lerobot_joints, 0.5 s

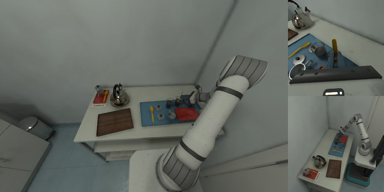R joints 44 40 110 73 60 -146, 557 -219 963, 59 58 -55, 70 -71 0, 10. Torso joints 539. Base. Camera 4 145 1571, 69 -4 -72, -6 -100 0
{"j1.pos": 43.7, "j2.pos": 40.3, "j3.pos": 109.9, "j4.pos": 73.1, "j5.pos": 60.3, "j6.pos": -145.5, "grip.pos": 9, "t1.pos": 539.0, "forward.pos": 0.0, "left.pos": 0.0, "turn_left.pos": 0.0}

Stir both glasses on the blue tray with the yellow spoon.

{"j1.pos": 43.3, "j2.pos": 39.4, "j3.pos": 112.1, "j4.pos": 74.2, "j5.pos": 59.8, "j6.pos": -146.8, "grip.pos": 5, "t1.pos": 539.0, "forward.pos": 0.1, "left.pos": 0.0, "turn_left.pos": 0.0}
